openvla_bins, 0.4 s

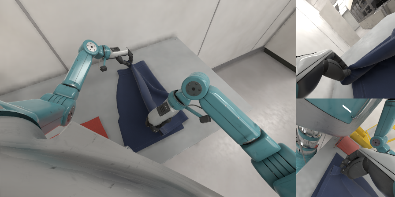R 38 107 507, 0 53 85, -95 26 -16, 0, tips 16 45 122, 26 54 125, 5 55 125. L -106 -196 730, 29 33 90, -78 63 2, 0, tips 18 -44 122, 16 -60 125, 3 -54 123. Base. Head 25 58. Camera 603, 0 -53 -85

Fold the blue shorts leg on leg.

101 146 138 128 125 125 0 128 128 128 128 128 128 128 128 128 123 136 136 134 142 130 0 128 128 128 128 128 128 128 128 128 128 128 128 128 128
